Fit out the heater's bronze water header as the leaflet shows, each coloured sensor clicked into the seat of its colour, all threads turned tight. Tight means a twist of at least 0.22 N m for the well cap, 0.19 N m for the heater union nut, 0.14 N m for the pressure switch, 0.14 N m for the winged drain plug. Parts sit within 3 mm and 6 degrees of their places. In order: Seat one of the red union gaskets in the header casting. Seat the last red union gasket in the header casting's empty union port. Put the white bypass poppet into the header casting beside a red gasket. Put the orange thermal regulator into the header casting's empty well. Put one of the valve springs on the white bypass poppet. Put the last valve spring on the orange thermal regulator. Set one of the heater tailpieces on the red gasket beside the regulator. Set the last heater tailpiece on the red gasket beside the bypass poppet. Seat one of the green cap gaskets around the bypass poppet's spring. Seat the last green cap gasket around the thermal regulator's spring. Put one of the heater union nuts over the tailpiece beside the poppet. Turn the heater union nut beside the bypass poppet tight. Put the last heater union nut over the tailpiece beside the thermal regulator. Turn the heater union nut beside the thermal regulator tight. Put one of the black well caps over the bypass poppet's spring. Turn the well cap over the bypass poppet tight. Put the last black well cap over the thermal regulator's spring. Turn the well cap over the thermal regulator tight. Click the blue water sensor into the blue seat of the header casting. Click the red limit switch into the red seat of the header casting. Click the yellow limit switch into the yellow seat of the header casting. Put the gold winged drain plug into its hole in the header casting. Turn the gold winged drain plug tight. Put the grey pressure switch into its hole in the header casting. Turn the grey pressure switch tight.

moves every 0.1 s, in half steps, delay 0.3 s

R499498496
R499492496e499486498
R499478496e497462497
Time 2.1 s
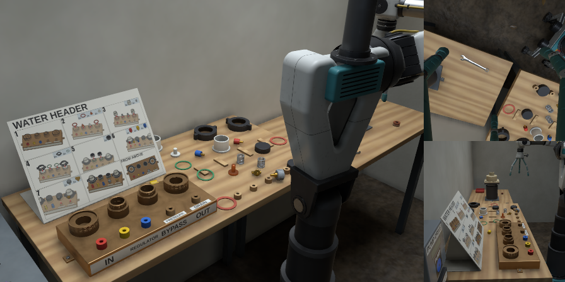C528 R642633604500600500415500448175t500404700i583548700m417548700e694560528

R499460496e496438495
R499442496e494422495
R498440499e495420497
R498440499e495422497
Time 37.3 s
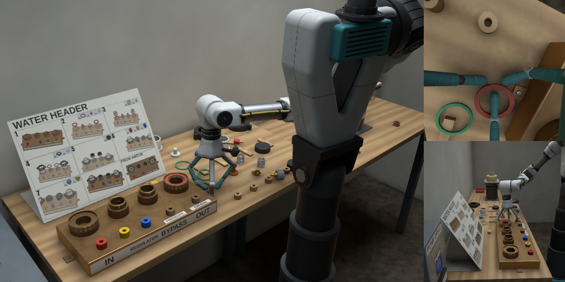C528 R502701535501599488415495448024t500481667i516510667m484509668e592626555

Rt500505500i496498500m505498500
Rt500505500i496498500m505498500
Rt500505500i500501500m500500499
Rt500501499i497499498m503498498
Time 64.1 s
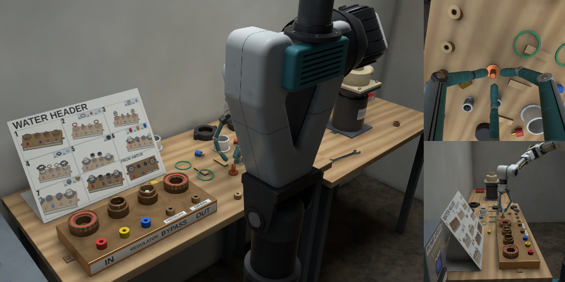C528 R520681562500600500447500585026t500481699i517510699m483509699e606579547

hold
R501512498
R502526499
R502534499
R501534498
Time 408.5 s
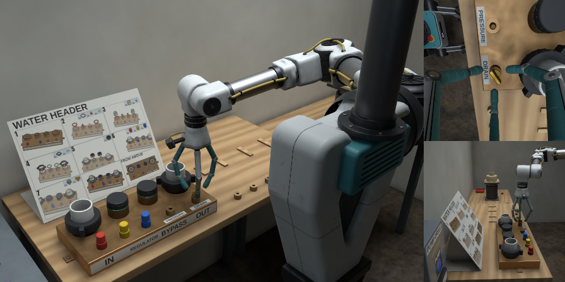C528 R491674506500600500486500599048t500470700i527515699m474515699e580583520

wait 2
Rt500505500i496498500m504498500
R499492498
R499482498t500501500i499500500m500500501
R499470498502492501500t500509497i489493497m511493497
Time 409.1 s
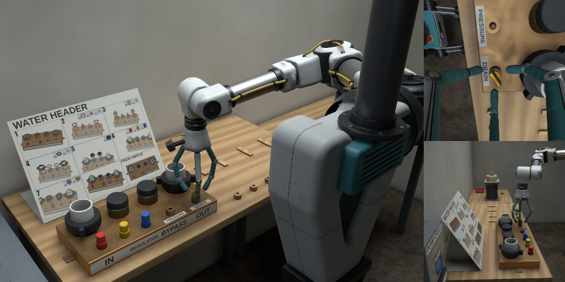C528 R491676506500600500486500599048t500470700i527515699m474515699e580584520

R499468498502454501500t500501500i499499500m501499500
R499472498500410500500e502480501
R499484498500376500500e502480501
R499494498499362498500
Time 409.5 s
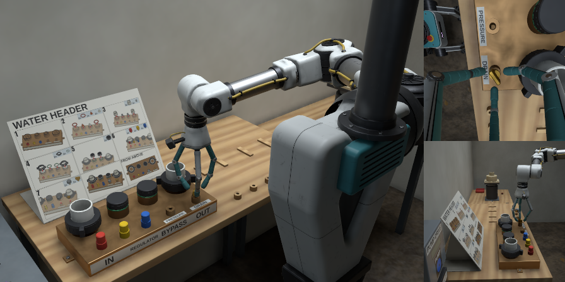C528 R491672506499600501480499598028t500479698i518510698m482510698e580583520

R499498498502356499500
R501500498502356499500
R499498498500354500500e500492500
R499498498500354500500
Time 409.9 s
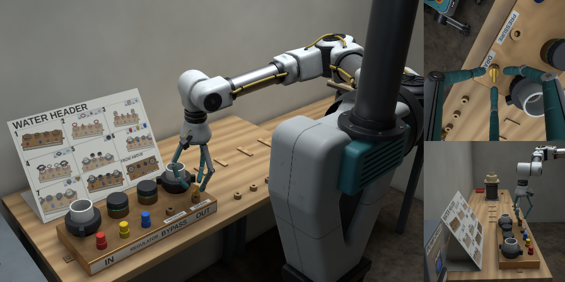C528 R491671506500600500427500568037t500475700i522513699m478513699e580580520

R499496498499354498500
R501498496502354499500e500490500
R501498496502354499500
R501498496502354499500
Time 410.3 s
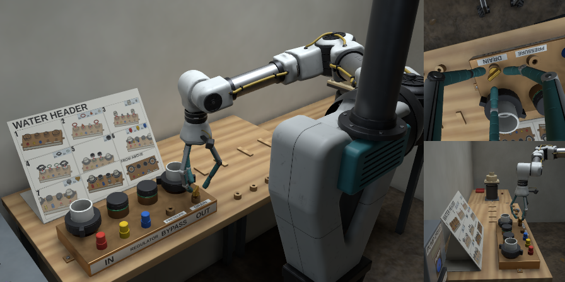C528 R491671506499600500401499484037t500475700i522513699m478513699e580579520

R499498496500354500500e500492500
R499498498500354500500
R499498498500354500500
R499498498502354499500e500490500
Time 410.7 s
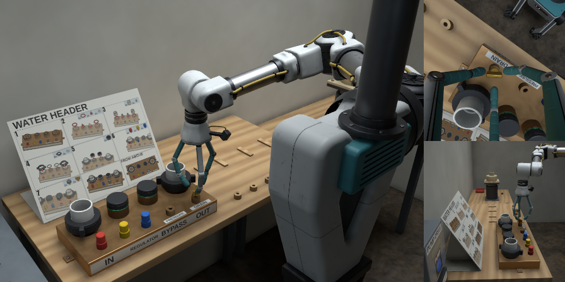C528 R491671506500600500444500417037t500475700i522513699m478513699e579578520

R499496498502354499500
R499496498502354499500
R499500496502354499500e500492500
R501506496500358500500
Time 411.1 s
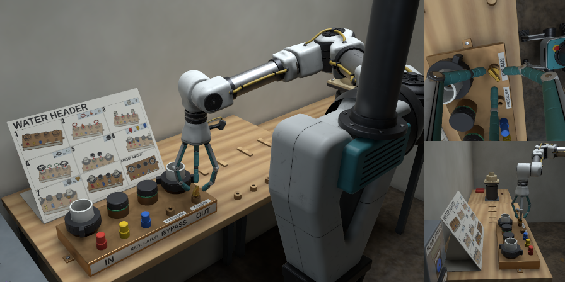C528 R491671506499600500522500402037t500475700i522513699m478513699e579576520

R499518496500382500500
R499526498500412500500
R499522498502448499500
R501512498
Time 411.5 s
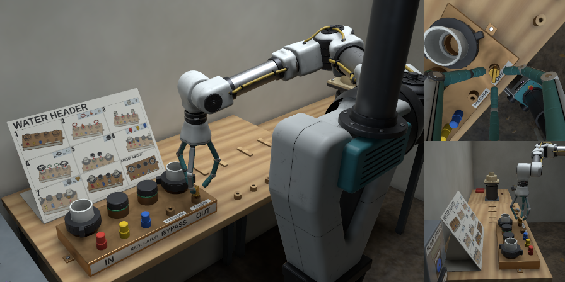C528 R491672506499600500584500446037t500475700i522513699m478513699e579575520

R501502496500490500500
hold
hold
R499498498
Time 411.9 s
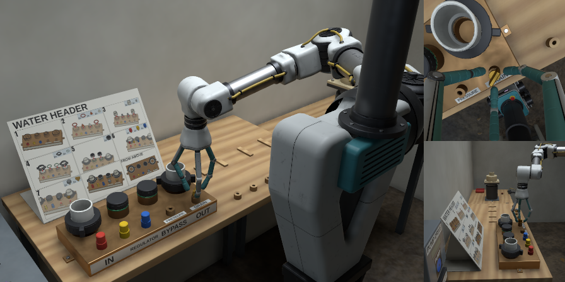C528 R491675506500600501594500466037t500475700i522513699m478513699e578577520

hold
Rt500505500i496498500m504498500
hold
Rt500505500i496498500m504498500
Rt500505500i496498500m504498500
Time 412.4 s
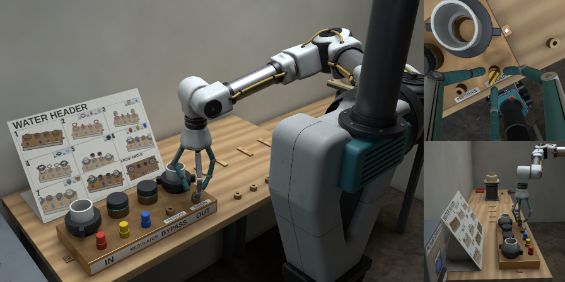C528 R491675506500600500595500467036t500476700i521512699m479512699e578577520

Rt500505500i496498500m504498500
Rt500505500i496498500m504498500
Rt500505500i496497500m504497500
Rt500505500i500499500m504497500
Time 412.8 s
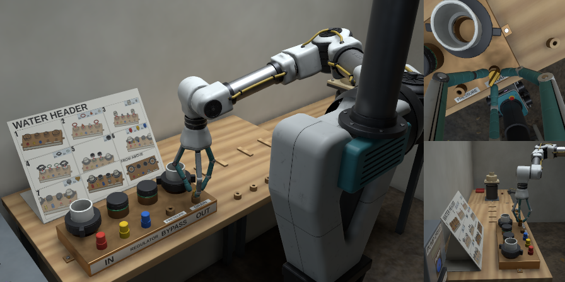C528 R491675506500600500594500467024t500483700i517510699m483510699e578577520

Rt500505500i501500500m505497500
Rt500505500m505496500
Rt500501500m506496499
Rm506495499
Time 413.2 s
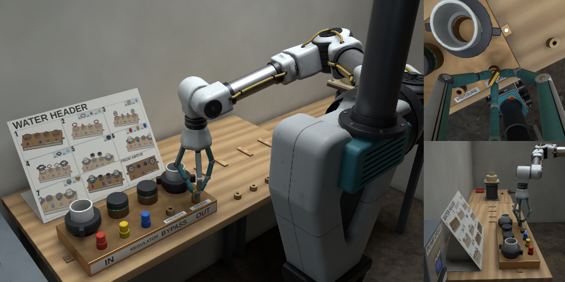C528 R491675506500600500594500467015t500490700i515509700m487508700e578577520

Rm507495499
Rm506494499
Rm507494499
Rt500502499i499499500m504495498
Rt500506498i494496498m508493496
Rt500510496i489493496m513490493
Rt500513496i486492495m517488492
Rt500512496i490493496m515487493
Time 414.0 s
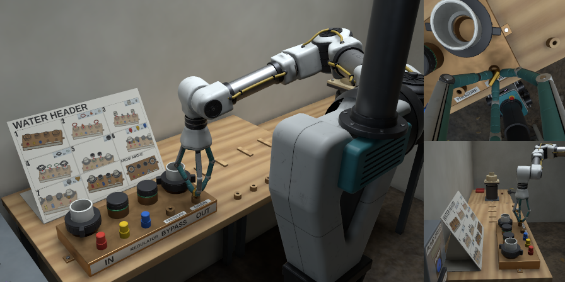C528 R491675506500600500595500467012t500490700i514509700m492508701e578577520

R499498498502524499500i495493498m515487493
R499498498502568499500i497492498m510487494e504504501
R499498498502608499500m509486494
R500496500500632500500e504504501
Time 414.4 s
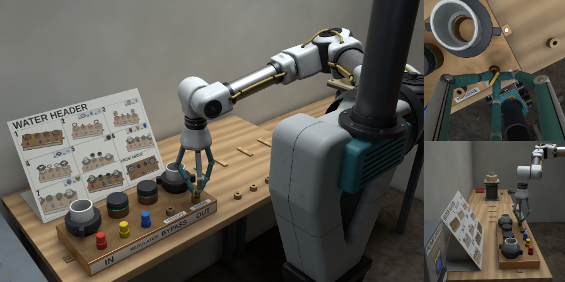C528 R491675506500600500594500465006t500492699i508508698m496507700e578577520

R500496500500642500500i495494497m506484495
R500496500500646500500
R502498499502646499500t500512495i495495497m505483495
R502498499502646499500e506512500
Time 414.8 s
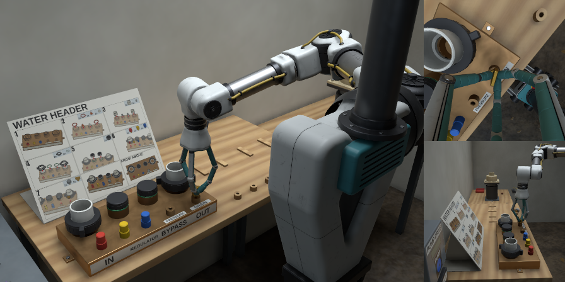C528 R491675506500600500554500416006t500491699i509506698m498508699e578578520

R502498499502646499500i496495498m504482495
R502496499500646500500e506506500
R502496499500646500500
R504496499500646500500
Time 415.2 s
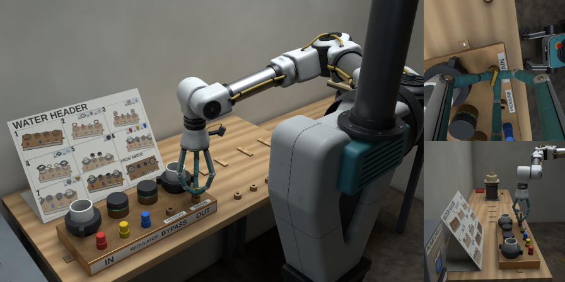C528 R491675506500600500487500401006t500491699i509506698m498508699e578579520

R503498497502646499500e502512499
R503498497500646500500
R503496497500646500500
R503496497500648500500e502510499
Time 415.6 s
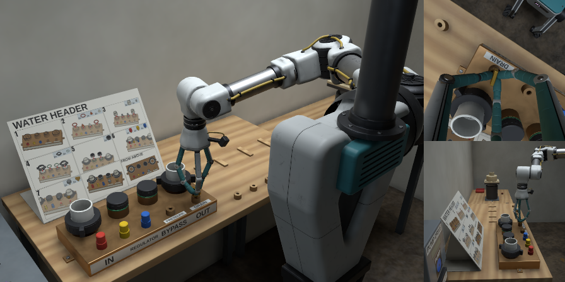C528 R490675506500600500419500441006t500491699i509506698m497508699e579581520

R503496495500648500500
R503498495500646500500
R503498495500646500500e504514499
R503496495500646500500
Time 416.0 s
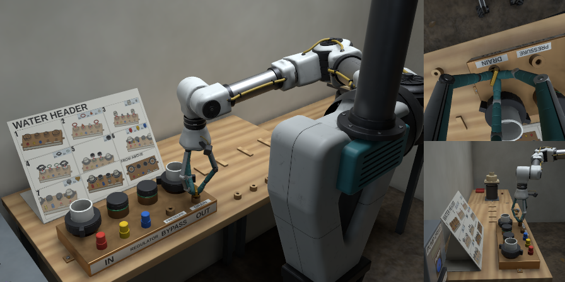C528 R491675507500600500404500528006t500491699i509506698m497508699e579583520

R500496494500646500500
R500496494500646500500e504512499
R500496494500622500500
R500496494500578500500t500513495i497495499
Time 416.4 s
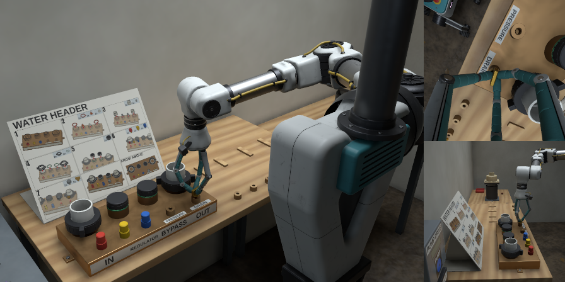C528 R491675507500600500454500589006t500491699i509506698m497507699e580586520

R498496494500538500500
hold
hold
hold
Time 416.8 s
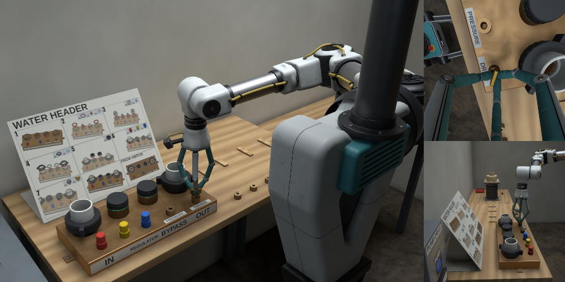C528 R491675507500600500505500600006t500491699i510506698m498508699e580587519

Rt500510496i498496499m503488497
R498492494t500503499i499499500m501496499
R498484494t500499500i501500500m499500500
R498474494501492502500t500499500i501500500m499500500
R498470494502452501500t500498500i502500500m498500500
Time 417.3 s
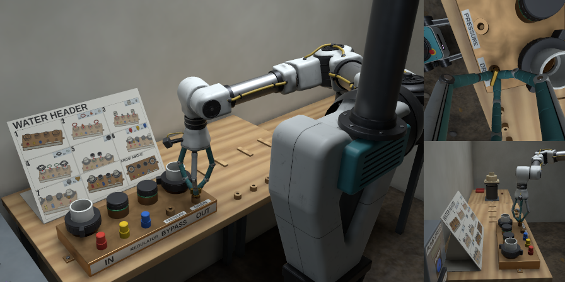C528 R491675507500600500507500600007t500491699i510506698m497508699e580587519

R501472496502406499500t500498500i502501500m498500500e505476503
R501482496500370500500t500494500i506502500m493502500
R501494498499354498500t500489500i512506500m486504500
R499500498499348498500t500488500m485504500
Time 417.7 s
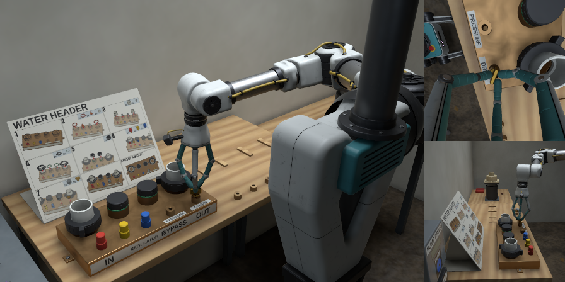C528 R491671506500600500486499599011t500488699i512507699m495509699e580585520

R499500498500348500500i506504501m490502500e498488501
R499498498500346500500i500500501m495500500
R499498498500346500500
R501498498500346500500
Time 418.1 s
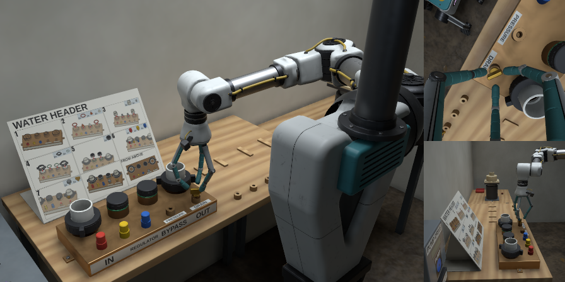C528 R491671506500600500424500565036t500476699i523513699m481513700e580583520

R499498498500346500500e498486501
R499498498500346500500
R499498496500346500500
R501498496500346500500
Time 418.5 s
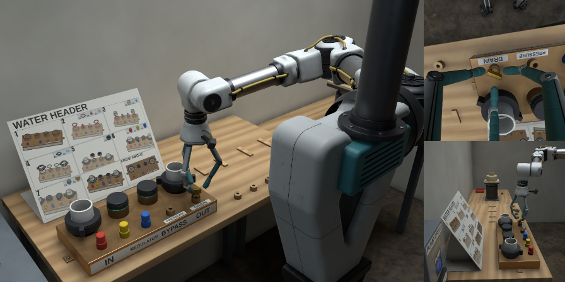C528 R491671506500600500403500475038t500475699i522512700m478513700e580581520

R501496498502346499500e500490500
R501496498502346499500
R499496498502346499500
R499498496500346500500e500494500
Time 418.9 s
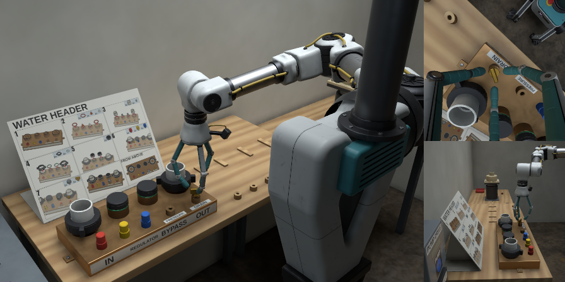C528 R491671506500600500456500410038t500475699i522512700m478513700e580579520

R499500496500346500500
R499502496500346500500e500492500
R499506496500352500500
R499516498500376500500
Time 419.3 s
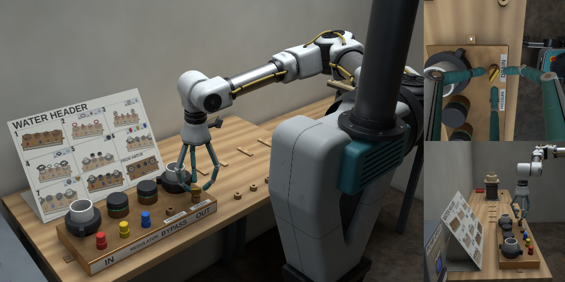C528 R491671506500600500539500408038t500475699i522512700m478513700e579578520

R501524498500408500500
R501522498500446500500
hold
hold
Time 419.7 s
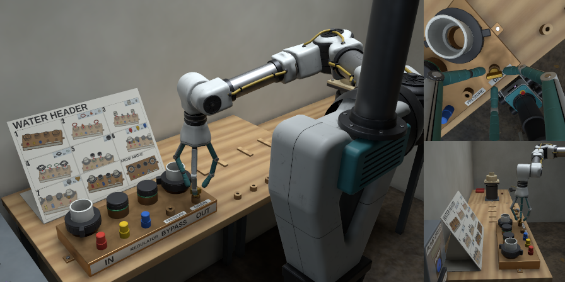C528 R491673506500600500588500452038t500475699i522512700m478513700e579577520

hold
hold
Rt500502500i497499500m503498500
Rt500504500i495497500m504497500
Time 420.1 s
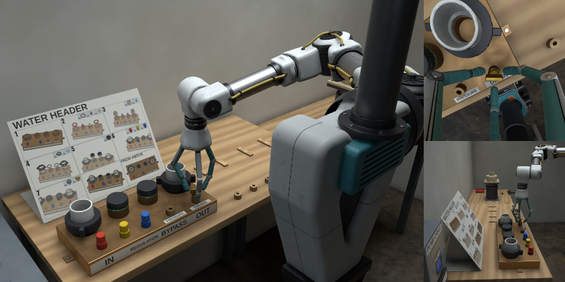C528 R491675506500600500595500468037t500475699i522512700m478513700e578579520

Rt500504500m504497500
Rt500504500i495497500m505498500
Rt500504500i495497500m505498500
Rt500504500i495497500m505498500
Rt500499500i499500500m504497500
Rm504497500
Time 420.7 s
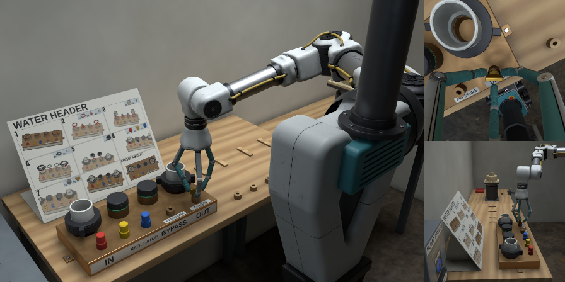C528 R491675506500600500595500468025t500480699i516509700m484509700e578579520

Rm504497500
Rm504497500
Rm505498500
Rm505498500
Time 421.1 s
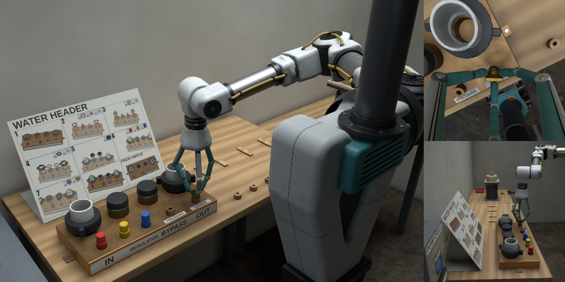C528 R491675506500600500595500468021t500480699i515508700m489506700e578579520

Rt500503499i495498498m504498498
Rt500507498i489495496m508495496
Rt500511497i484492494m513492493
Rt500508498i488495496m512493495
R499498496502506499500t500505499i492498498m509495496
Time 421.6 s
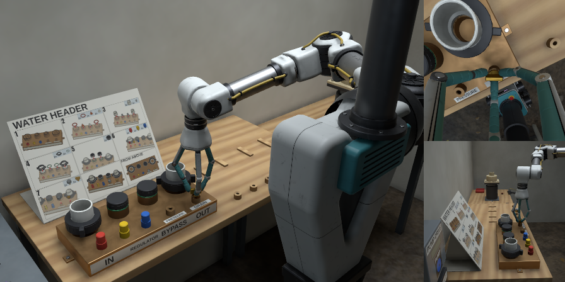C528 R491675506500600500595500468016t500481699i514507699m493504700e578579520

R499498496502544499500e500500500
R499498496500588500500
R501498496500622500500
R499498498500638500500t500502499i490500497m509494496e506510500
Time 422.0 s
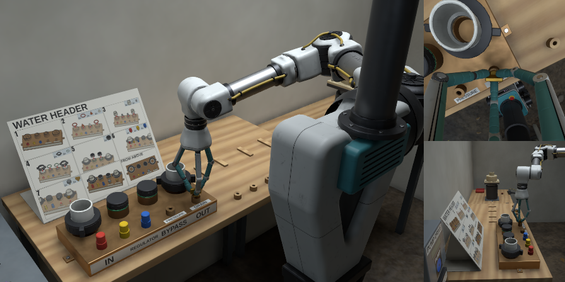C528 R491675506500600500593500462012t500483698i512503698m493504699e578579520

R499498498500642500500i489502497
R499498498500644500500
R499498498502646501500t500501500m509493496e506510500
R499498498502646499500i489503498
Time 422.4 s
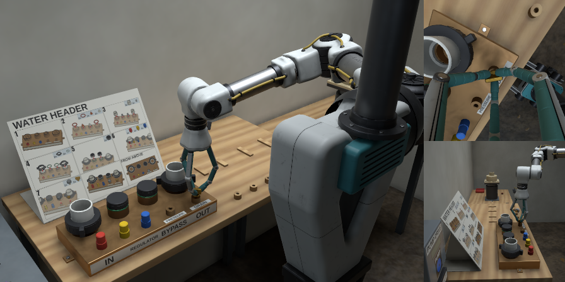C528 R491675506500600500546500411010t500486698i512501698m493505699e579580520

R499496496502646499500m510493496
R499498498500644500500i488502497m512492495e508512500
R499498498501644502500i489503497m510493496
R499498498501646502500
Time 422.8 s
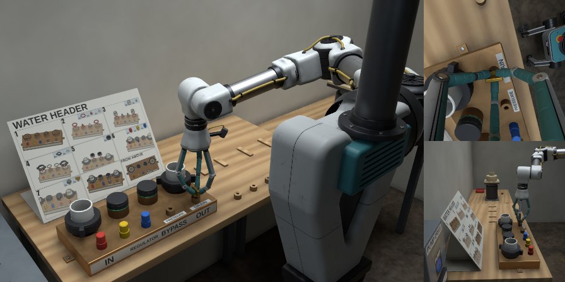C528 R491675506500600500467500406010t500486698i512502698m493505699e579582520

R499498498500646500500i488503497m511492495e508510500
R499498498500646500500i489503497m511493495
R499498498500644500500
R499498498502644499500i488502496m512492494
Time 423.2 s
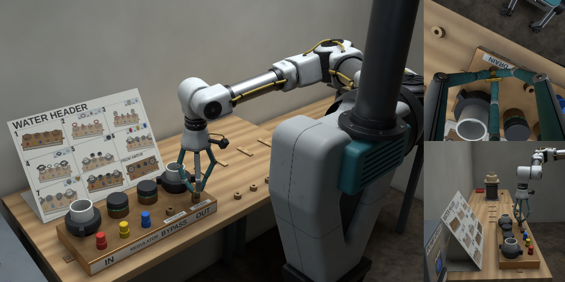C528 R491675506500600500409500459010t500486698i511503698m493505699e580584520

R501498498500646500500i489503497m511493495e504514499
R501498498500646500500t500500499i489504497
R501498498501646502500t500501500i487503497m512492495
R501498498500646500500t500502499i486502496m514491494e504512499
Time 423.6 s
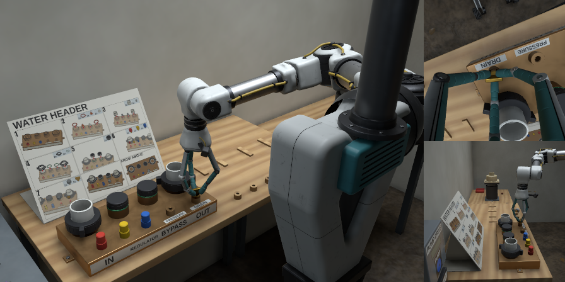C528 R491676506500600501407500537010t500486698i511503698m493505699e580586519

R501498498500646500500t500504499i484501495m515491493
R501496498500638500500
R501496498502600499500i484502495m514491494
R501496498502556499500
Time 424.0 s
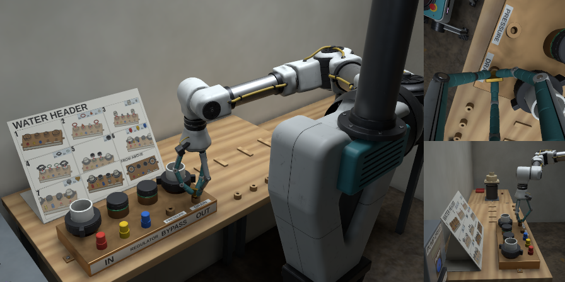C528 R491676506500600500463500593010t500486697i511503698m493505699e580588519

Rt500502500i484503496
hold
hold
Rt500502499m515491493
